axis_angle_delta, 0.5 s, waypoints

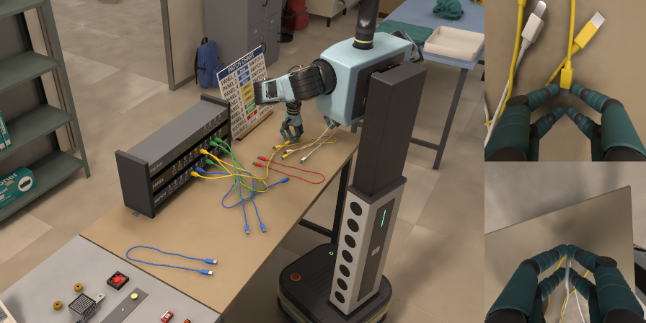R 324 -240 57, 0 0 -100, -100 -3 0, 0, tips 19 -3 131, 19 8 132, -19 5 131, -19 -4 131. L 405 -57 15, 0 1 -100, 95 32 0, 13, tips 19 15 131, 19 -15 131, -19 -9 131, -19 8 131. Base. Camera -889 1259 1219, 63 -50 -59, -62 -78 0

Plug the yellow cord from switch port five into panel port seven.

right position: 0.0 0.0 0.0; thumb: 0.0 3.2 -2.5; index: 0.0 -4.5 -4.0; middle: 0.0 -4.1 -3.9; ring: 0.0 4.1 -3.9
left position: 0.0 0.0 -0.1; rotation: -0.27 -0.93 -0.25 0.1; gripper: 0.0; thumb: 0.0 -2.6 -1.4; index: 0.0 3.7 -2.4; middle: 0.0 3.5 -2.6; ring: 0.0 -3.5 -2.5
base: 0.0 0.0 0.0
